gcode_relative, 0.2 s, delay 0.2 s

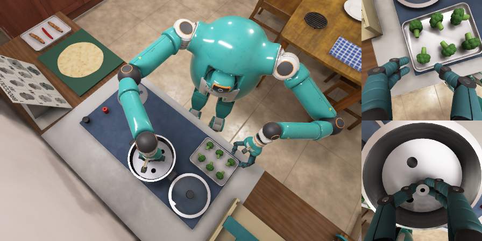R 582 -178 169, 1 -1 -100, 14 -99 1, 15, tips 0 -16 145, 12 14 146, -12 17 146. L 424 197 89, 37 -23 -90, -65 -76 -7, 50, tips 0 34 145, 12 -33 146, -12 -33 146. Base. Camera 731 -32 1028, -39 -10 -92, -33 94 4

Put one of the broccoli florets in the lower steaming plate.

T1 G91 G1 X0.2 Y-0.1 Z-13.9 A0.0 B0.0 C0.0 S0.3
T2 G91 G1 X1.8 Y-3.7 Z-7.0 A0.0 B0.0 C0.0 S50.5
